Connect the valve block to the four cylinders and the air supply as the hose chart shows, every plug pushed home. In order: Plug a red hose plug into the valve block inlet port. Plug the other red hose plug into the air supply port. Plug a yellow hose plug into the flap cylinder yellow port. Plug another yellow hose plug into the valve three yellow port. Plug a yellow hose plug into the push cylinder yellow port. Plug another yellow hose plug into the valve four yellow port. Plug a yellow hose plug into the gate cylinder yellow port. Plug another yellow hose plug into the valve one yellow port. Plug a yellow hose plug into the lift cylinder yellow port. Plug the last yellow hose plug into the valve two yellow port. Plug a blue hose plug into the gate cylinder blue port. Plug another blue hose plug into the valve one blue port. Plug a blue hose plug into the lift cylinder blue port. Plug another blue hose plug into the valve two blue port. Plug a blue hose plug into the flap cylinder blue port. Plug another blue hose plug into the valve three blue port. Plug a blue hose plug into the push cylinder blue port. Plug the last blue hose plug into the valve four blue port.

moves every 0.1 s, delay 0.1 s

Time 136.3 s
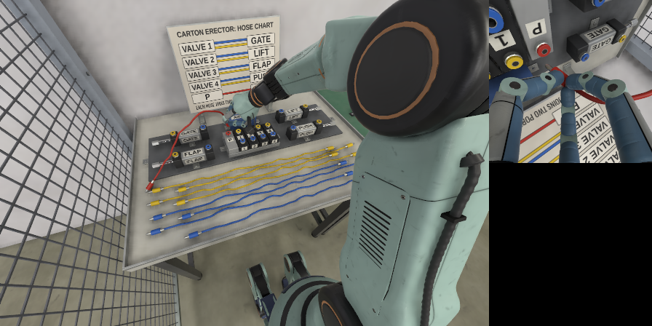C553 R486607378437573526429432519008t500482647i506499643m489503646e542519287 E483553

R500500500500500501500
R501501500499502503500
R501503500497504505500
R501503499497505506500
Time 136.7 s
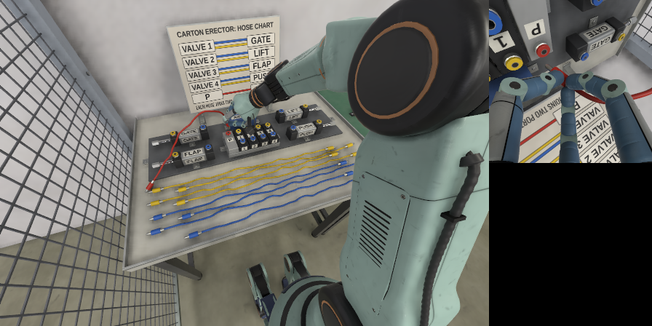C553 R487607378435572526432430521008t500482647i506499643m489503646e542519287 E483553

R501503499497505506500
R501503499497505507500
R501504499497505507500
R502504499497505506500
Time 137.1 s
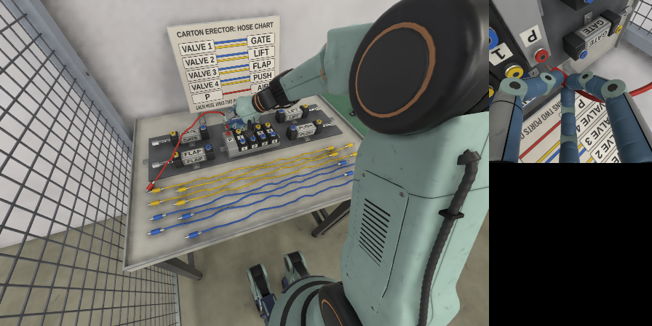C553 R487608377431566528441425530008t500482647i506499643m489503646e543519287 E483553

R502504499497504506500
R501503499497503505500
R501504500498502503500
R500505500499501502500
